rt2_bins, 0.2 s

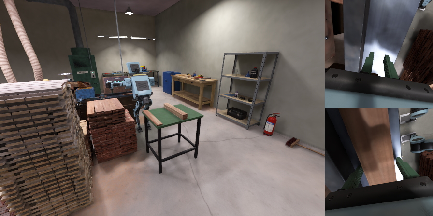R 392 42 7, 0 -1 -100, -100 0 0, 86. L 409 507 68, 0 0 -100, -100 0 0, 26. Base. Camera -2591 836 786, 83 -42 -36, -46 -89 -1

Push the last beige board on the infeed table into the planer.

0 128 126 154 128 128 128 57 125 90 129 128 128 128 195 128 128 128
